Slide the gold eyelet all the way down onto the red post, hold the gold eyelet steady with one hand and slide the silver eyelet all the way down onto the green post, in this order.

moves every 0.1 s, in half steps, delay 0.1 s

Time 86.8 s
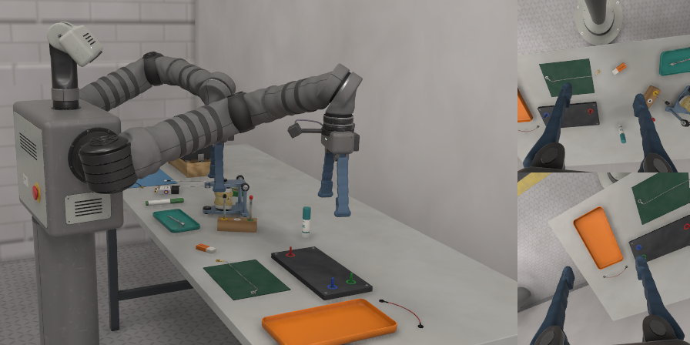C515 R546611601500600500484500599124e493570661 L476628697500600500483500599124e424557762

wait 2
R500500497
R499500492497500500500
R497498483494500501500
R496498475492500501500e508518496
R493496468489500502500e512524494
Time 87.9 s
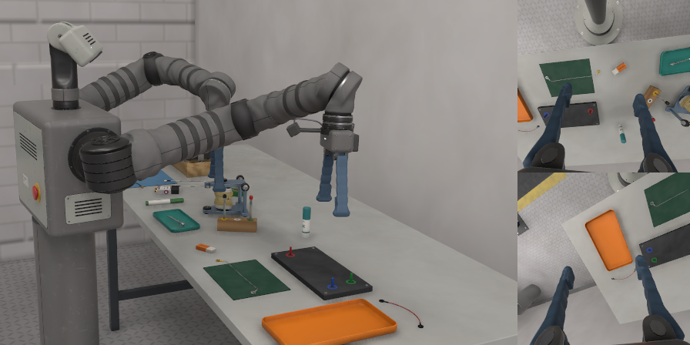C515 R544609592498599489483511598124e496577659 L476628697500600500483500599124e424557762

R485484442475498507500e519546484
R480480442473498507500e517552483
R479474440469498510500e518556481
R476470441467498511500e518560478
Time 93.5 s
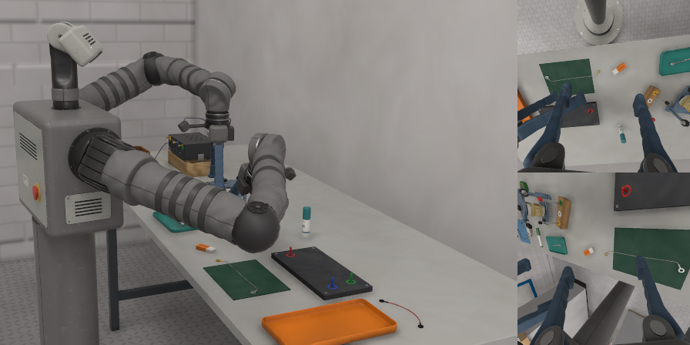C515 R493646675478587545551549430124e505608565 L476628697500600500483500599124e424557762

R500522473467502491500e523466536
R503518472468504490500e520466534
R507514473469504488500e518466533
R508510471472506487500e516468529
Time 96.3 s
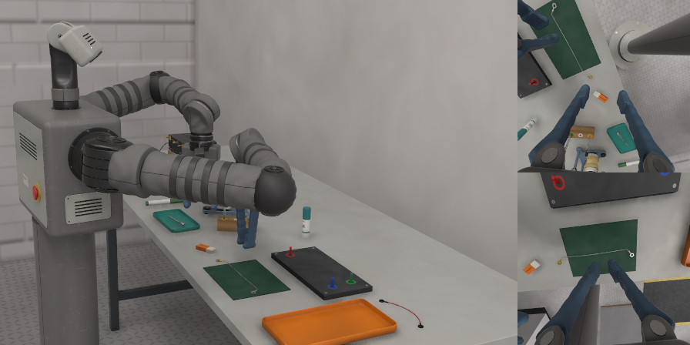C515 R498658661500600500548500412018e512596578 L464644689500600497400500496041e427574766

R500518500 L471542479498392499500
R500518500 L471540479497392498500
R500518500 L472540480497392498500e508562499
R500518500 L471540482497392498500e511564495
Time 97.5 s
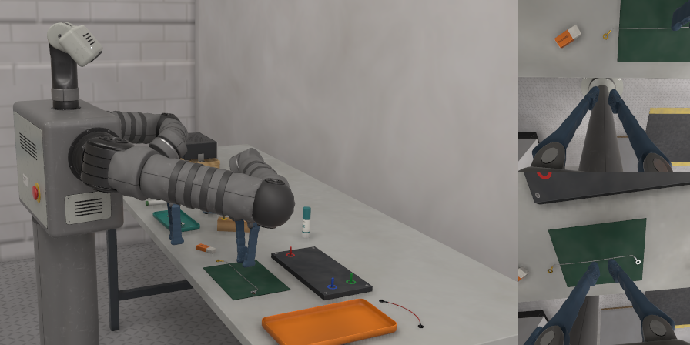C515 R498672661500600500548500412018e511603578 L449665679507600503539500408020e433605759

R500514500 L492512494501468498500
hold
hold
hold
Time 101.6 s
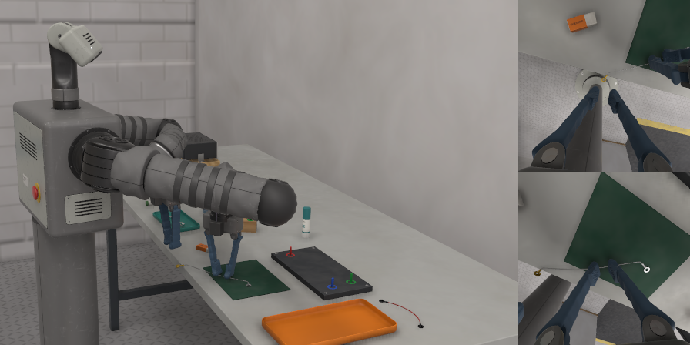C515 R483681664501600500590499456018e513605587 L448666679507600505552500414020e434607758

hold
hold
hold
hold
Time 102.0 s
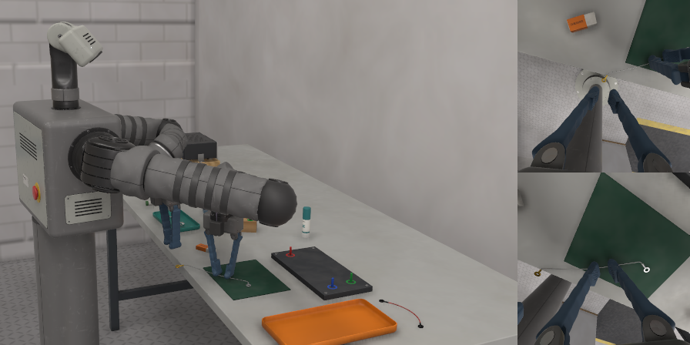C515 R483681664501600500590500456018e513605587 L448666679507600505552500414020e434607758

hold
hold
hold
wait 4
L500518500506506499500
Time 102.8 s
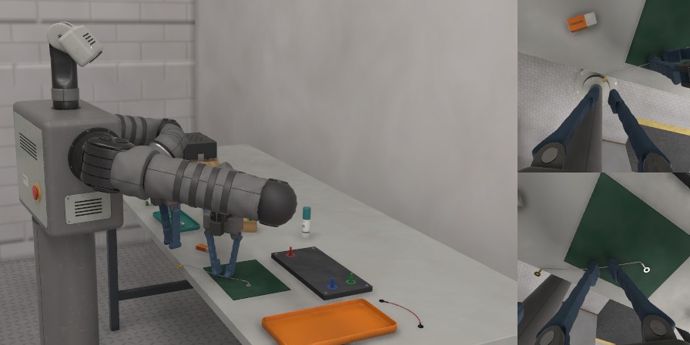C515 R483681664501600500590500456018e513605587 L448666679507600505552500414020e434607758

L502536501514512498500
L503554502520516497500e526486464
L503562502521516495500e529474459
L503554502513512495500e522474469
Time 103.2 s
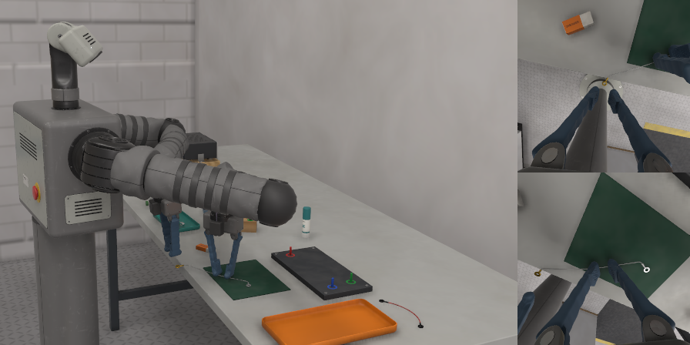C515 R483681664501600500590499456018e513605587 L448674679510599514545508411020e437604753

L502538504e513482482
L502520504501502498500
hold
hold
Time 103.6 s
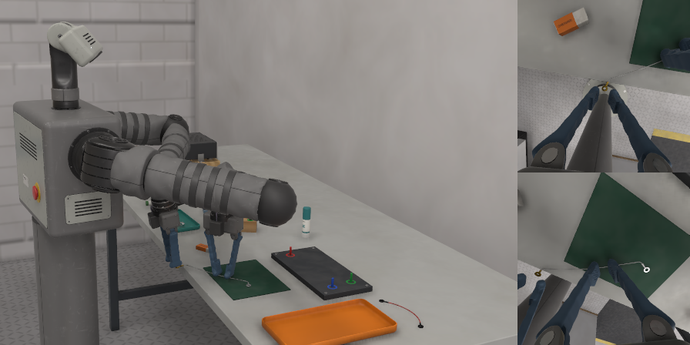C515 R483681664501600500590500456018e513605587 L448679680512598517542510410020e439602751

hold
L500506500
L502512501
L503518502
L502520504
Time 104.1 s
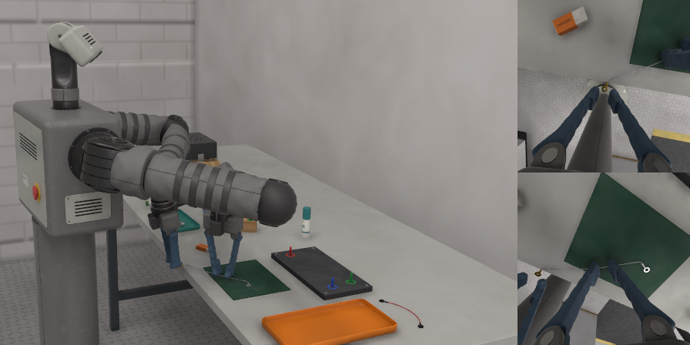C515 R483681664501600500590500456018e513605587 L449681680512598517542510410020e439603751

L500520503
L500518503
hold
hold
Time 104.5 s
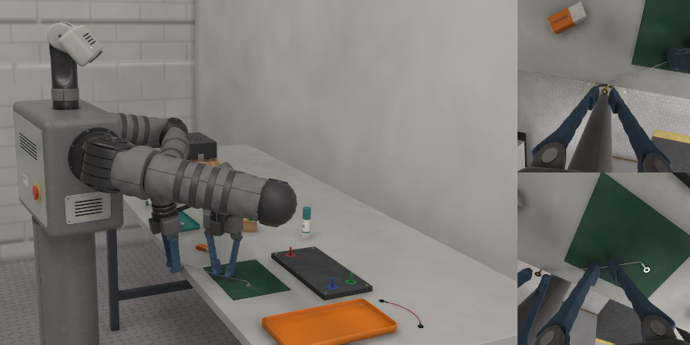C515 R483681664501600500590500456018e513605587 L449684680512598517542510410020e438605751

hold
L502502501
L503506500
hold
hold
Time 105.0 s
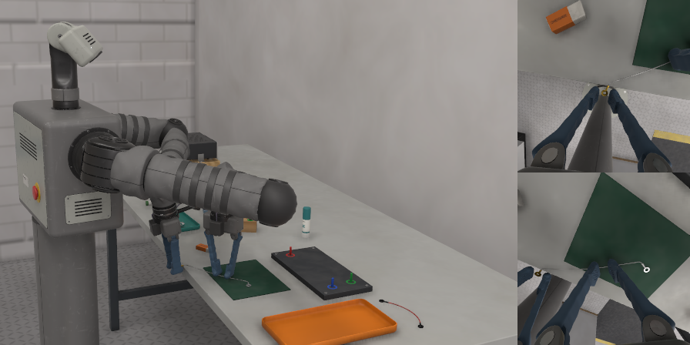C515 R483681664501600500590500456018e513605587 L449685680512598517542510410020e438605751

L500500500
hold
hold
L500500500500500500480
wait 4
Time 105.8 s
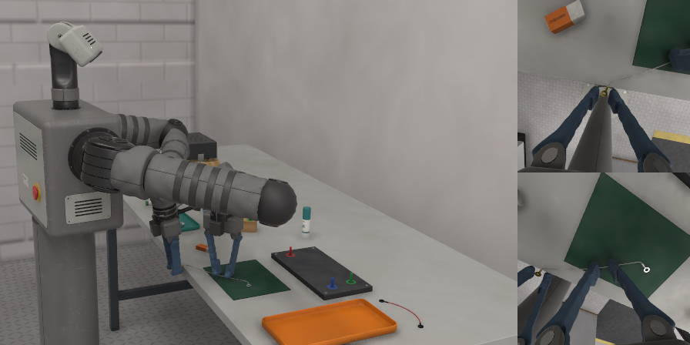C515 R483681664501600500590500456018e513605587 L449685680512598517542510410018e438606751

hold
hold
hold
hold
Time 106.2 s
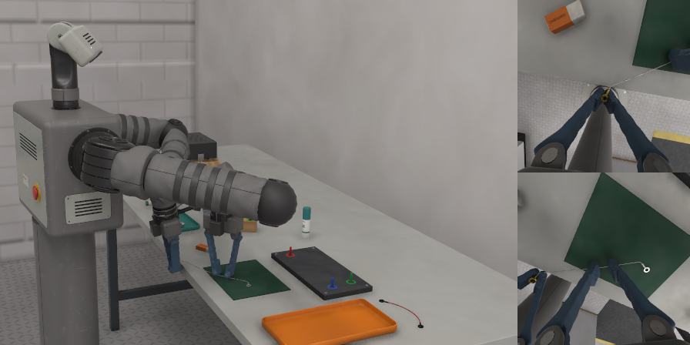C515 R483681664501600500590500456018e513605587 L449685680512598517542510410000e438606751

hold
hold
hold
L500500500500500500514
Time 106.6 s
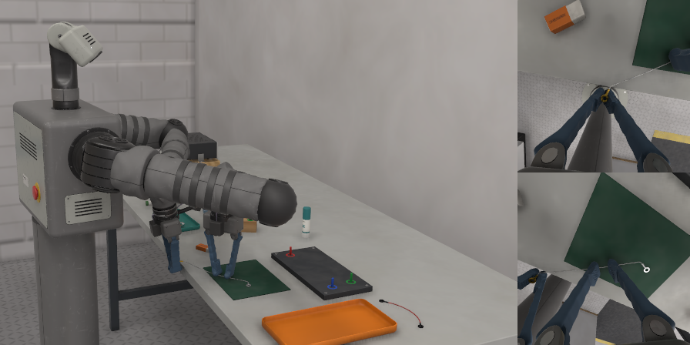C515 R483681664501600500590500456018e513605587 L449685680512598517542510410000e438606751

hold
hold
hold
hold
hold
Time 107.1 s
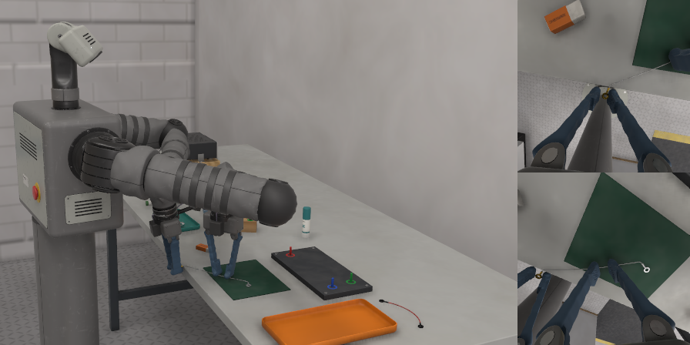C515 R483681664501600500590500456018e513605587 L449685680512598517542510410020e438606751

hold
hold
L498490499
L497482498
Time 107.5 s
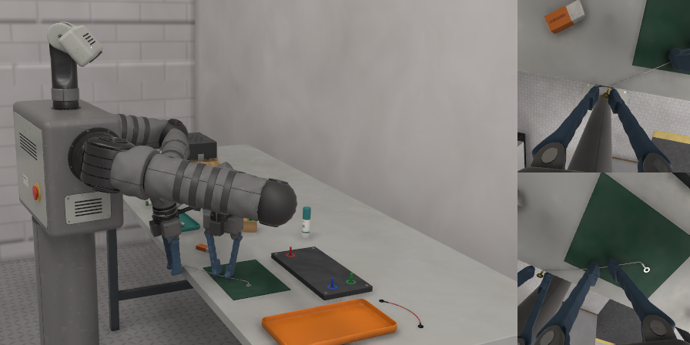C515 R483681664501600500590500456018e513605587 L449685680512598517542510410020e438605751

L498476496
L498476496
L498482496
hold
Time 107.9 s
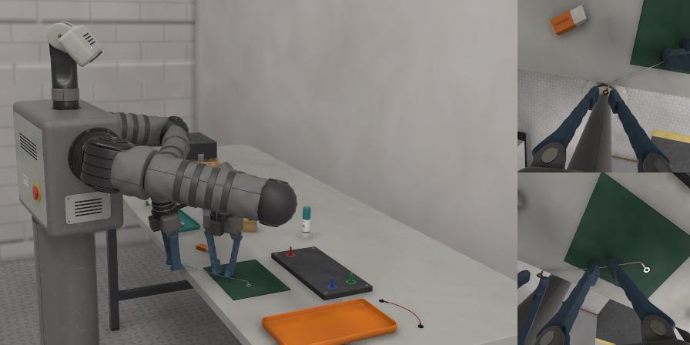C515 R483681664501600500590500456018e513605587 L449681680512598517542510410020e439603751

hold
hold
L498502496
L497504493
L496510492
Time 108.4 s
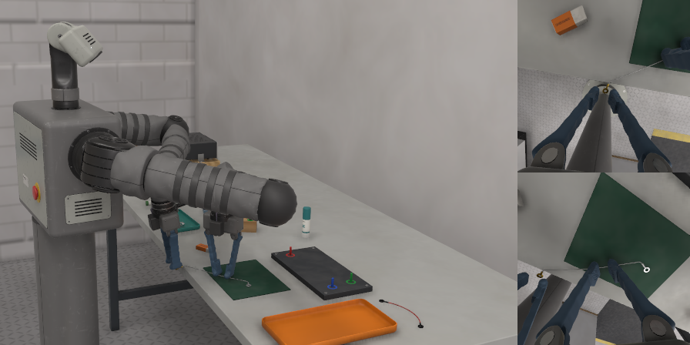C515 R483681664501600500590500456018e513605587 L448681679512598517542510410020e439603750

L498514496
L498518499
L502516501
hold
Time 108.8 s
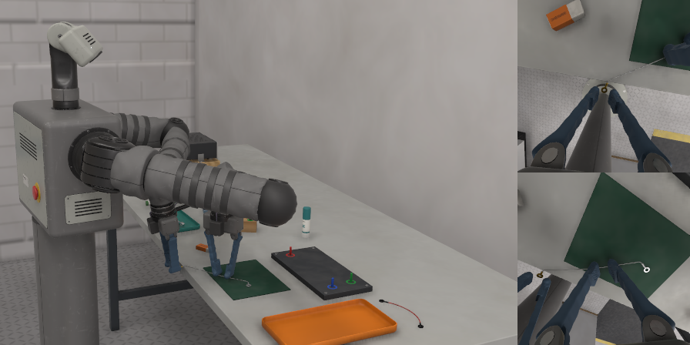C515 R483681664501600500590500456018e513605587 L448683678512598517542510410020e439605750

L500504503
hold
hold
hold
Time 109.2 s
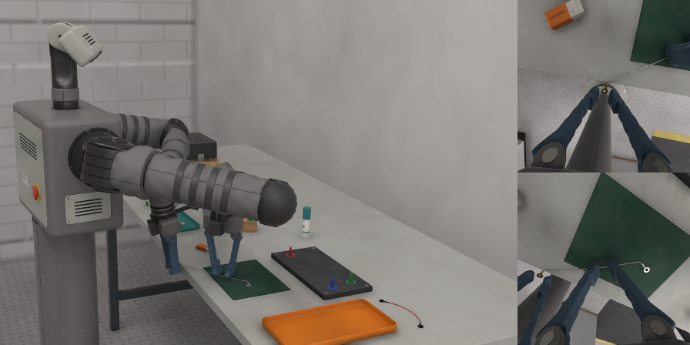C515 R483681664501600500590500456018e513605587 L448684679512598517542510410020e439605750

L502502501
L502504501
L502504501
L502504501
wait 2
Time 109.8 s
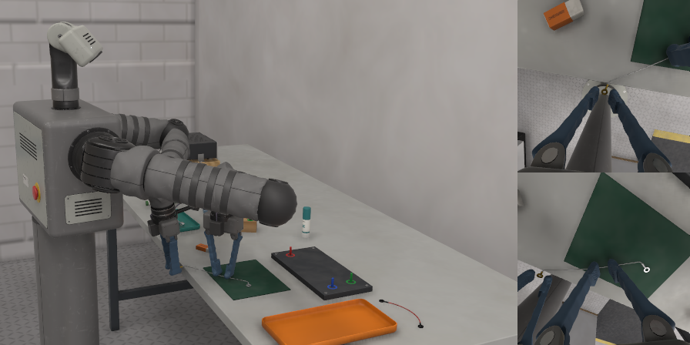C515 R483681664501600500590500456018e513605587 L448685679512598517542510410020e439606750

hold
L500500500500500500480
hold
hold
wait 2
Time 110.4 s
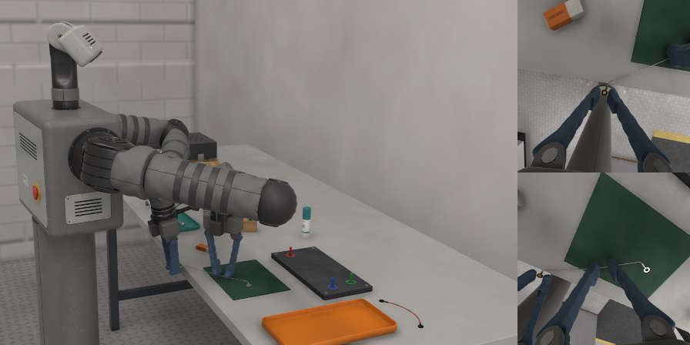C515 R483681664501600500590500456018e513605587 L448685679512598517542510410012e439606750

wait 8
R498496499 L500494500
R498484499 L500484500
R500470497499502502500 L502472501500502500500
R503458495500504500503 L504462505499506502500
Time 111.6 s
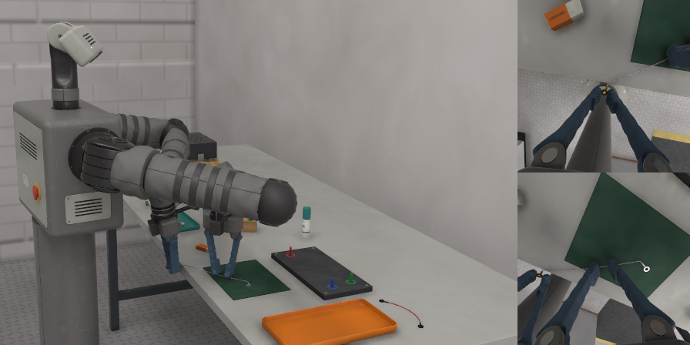C515 R482679664500600500590500456018e513603587 L448683679512598517542510410011e439604750

R507448487500506500500 L512448511498512503500
R511444481500510500500 L518436516497520505500
R517444473500516500500 L527424524494532505500
R522448466499522502500 L532418530491540509500
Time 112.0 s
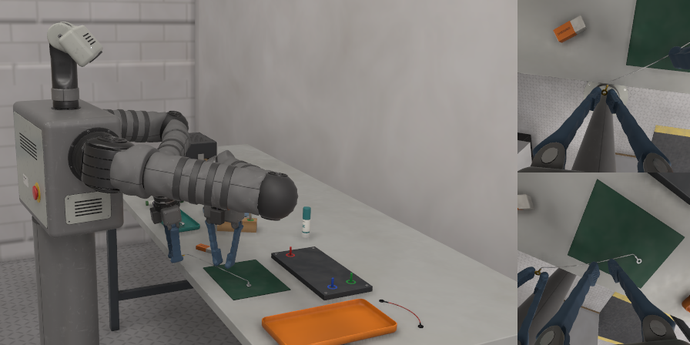C515 R484670661500600500588500452021e512598582 L451673681511598514534509406011e437596755

R521452464499526502500 L540416536490550510500
R518460461499528502500 L544420541491554513500
R507470466498530499500 L545430544491560516500
R495478472497532498500 L543444546492564519500
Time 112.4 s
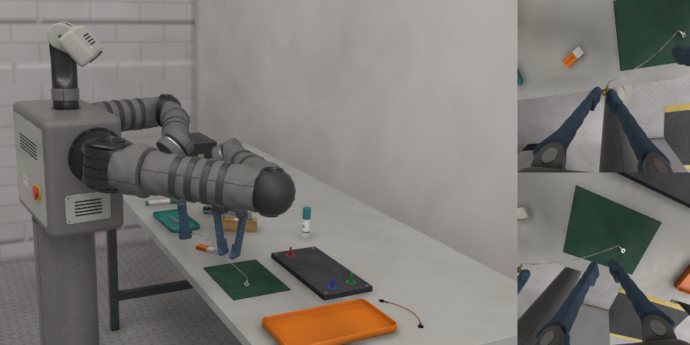C515 R487662655500600500579500439021e510595573 L458659688508600505503505400011e430585765

R482488484496534499500 L542460545492568519500
R469498492496534499500 L541474546493570520500e485472511
R456506500496536499500 L540488548498572520500
R448510504494536498500 L538496550499574522500
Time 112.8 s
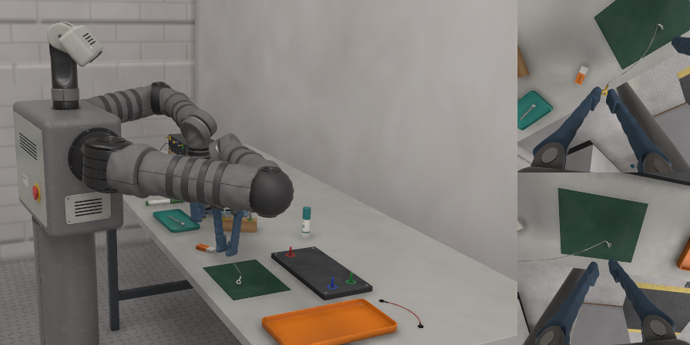C515 R484660652501600498564498423021e511596575 L465652696496600500462498408011e426578768

R444512506494536501500 L537500551504574522500
R444512506494534501500 L537500551505574521500
R446512510494534501500 L537506548508568520500
R447512516496530499500 L539516545507562517500
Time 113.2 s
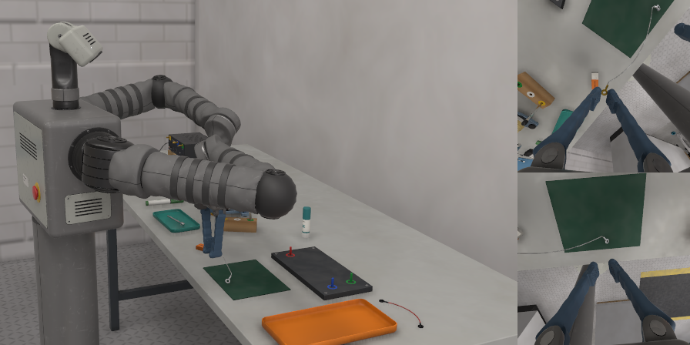C515 R474662653500600495546495411021e513600584 L472651705483598506426491434011e430572762

R447512526497526500500 L539530542510552514500
R448512534497522500500 L538542537509542511500
R451510544499516502500 L537556531507530507500
R454510551499512502500 L536568526505520503500
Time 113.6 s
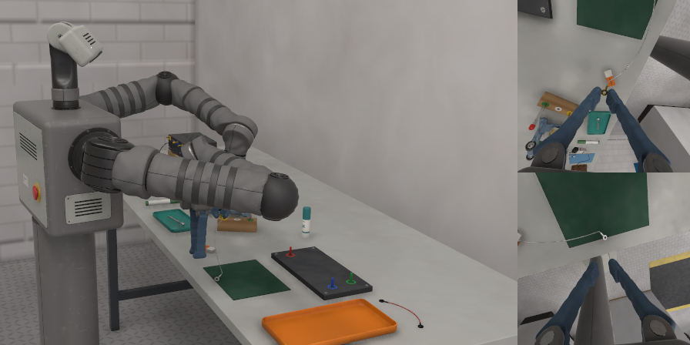C515 R464664658499600492531493405021e514605598 L479657712477596517410486459011e435572755

R457508553499510502500 L534574522503514502500
R458508551500508500500 L530572519504510501500
R465506546500506500500 L530564517
R469506540500504500500 L527554514503504500500
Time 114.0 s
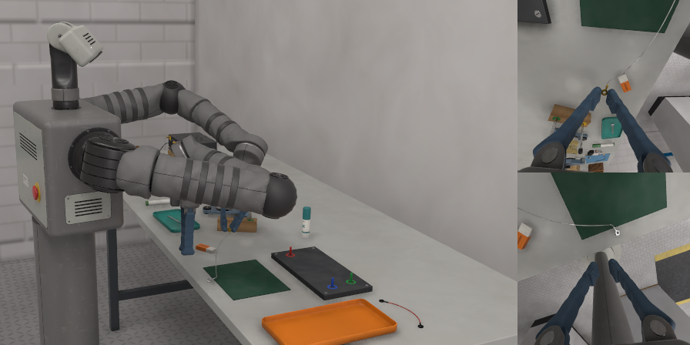C515 R457665667499600492525492403021e513608613 L485670716476595521407484466011e439579751

R477504533502504501500 L522542511
R483504524 L517530510
R488502516502502501500 L513522507
R492502511 L508514503
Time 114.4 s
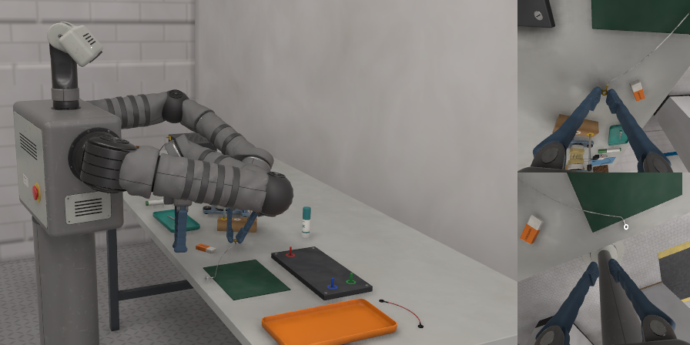C515 R453666673498600492523493403021e512610619 L489677718477595522407485467011e441584748

hold
L502502501
hold
R500500500
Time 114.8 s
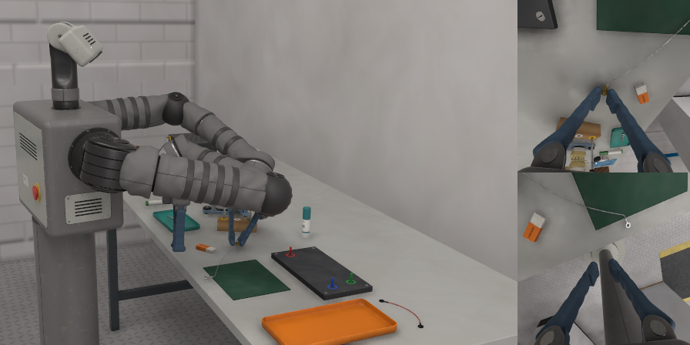C515 R452666674498600492523493403021e512610620 L489679718477595522407485467011e441584748

hold
hold
hold
hold
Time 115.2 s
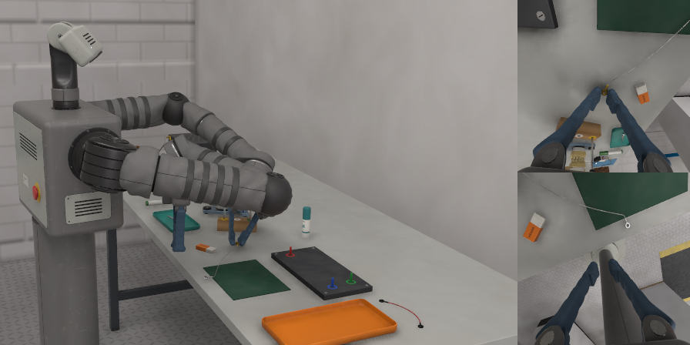C515 R452666674498600492523493403021e512610620 L489679719477595522407485467011e441584748

hold
R500500500500504500500 L504500498499506502500
R500500500500506500500 L506500495499512502500
R500500500501510498500 L510500493500522500500
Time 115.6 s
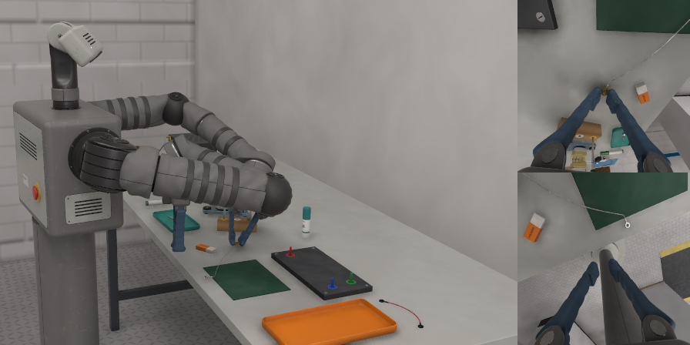C515 R452666674498600492521493403021e512611620 L490679718477595522406484470011e441584747

R500498500501514498500 L515500493501528498500
R498498499502516497500 L519500491500534500500
R500498500504518498500 L520500490500536500500
R500500500504518498500 L521500488500538500500
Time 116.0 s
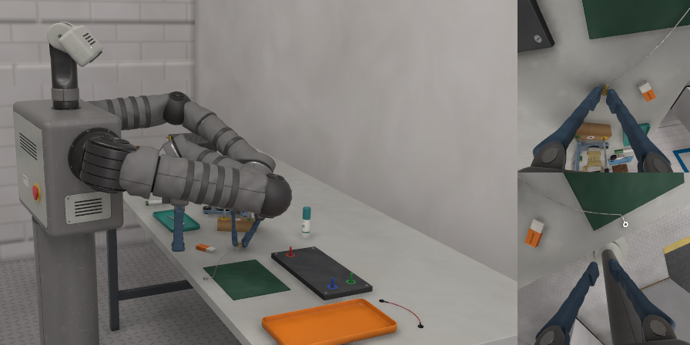C515 R452666674499600494512494401021e512611620 L493679717482595526402484489011e443583744

R500500500501518498500 L520500490501538498500
R498500499501516498500 L520500490500536500500
R499498502502516497500 L517500490500534500500e503500492
R500498500502514497500 L516500492500526500500
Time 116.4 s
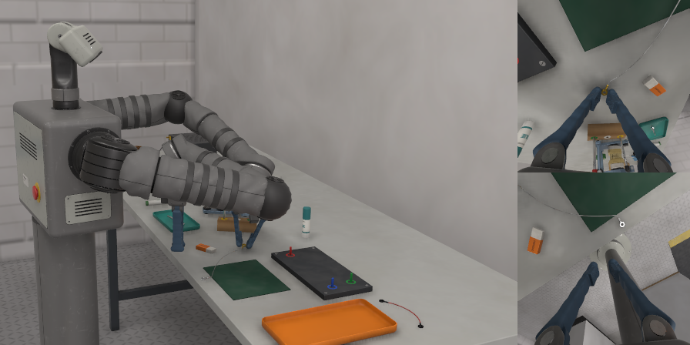C515 R452666674499600495501495400021e511613619 L496679715489595530402484511011e444582742

R500498500501510498500 L510500493500520500500
hold
hold
hold
